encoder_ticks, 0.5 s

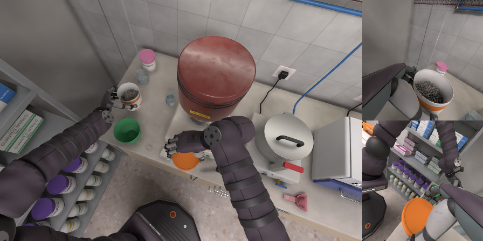R joints -18 51 47 65 -9 82 -59, 477 187 200, -12 -7 -99, -53 85 1, 97, tips 15 -10 140, 22 101 141, 4 103 141, -13 99 136, -27 98 121. L joints -22 1 -58 118 24 -10 23, 519 570 138, 75 -16 -64, -21 -98 0, 87, tips 15 6 141, 21 -98 140, 4 -96 141, -13 -90 136, -28 -93 121. Torso joints 500. Camera 369 135 828, 30 24 -92, 65 -76 1
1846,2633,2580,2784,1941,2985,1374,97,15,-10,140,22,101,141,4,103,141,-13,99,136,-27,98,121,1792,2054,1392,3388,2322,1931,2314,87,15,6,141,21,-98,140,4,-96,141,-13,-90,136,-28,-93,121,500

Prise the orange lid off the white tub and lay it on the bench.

1897,2688,2541,2888,1916,2874,1287,82,14,27,141,19,76,141,5,88,140,-12,93,136,-27,98,121,1976,2231,1547,3393,2035,1804,2709,72,17,-33,139,20,-73,139,4,-83,139,-12,-85,136,-28,-93,121,500
